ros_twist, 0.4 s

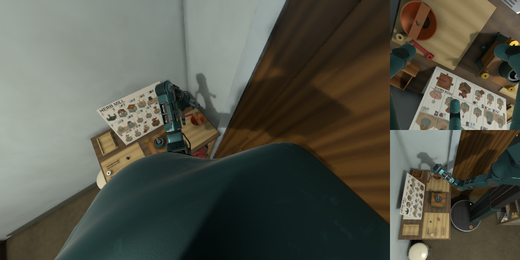R 485 -217 1053, 0 0 -100, -3 100 0, 119, tips 0 -68 153, 59 34 153, -58 34 153. Base. Camera 82 -35 1699, 38 -25 -89, -55 -84 0

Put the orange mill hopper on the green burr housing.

twist: {linear: {x: 0.020, y: -0.179, z: -0.007}, angular: {x: 0.00, y: 0.00, z: -0.68}}
gripper: {position: 0.119}
thumb: {thumb_x: 0.000, thumb_y: 0.000, thumb_z: 0.000}
index: {index_x: 0.000, index_y: 0.000, index_z: 0.000}
middle: {middle_x: 0.000, middle_y: 0.000, middle_z: 0.000}
cmd_vel: {linear: {x: 0.000, y: 0.000}, angular: {z: 0.000}}
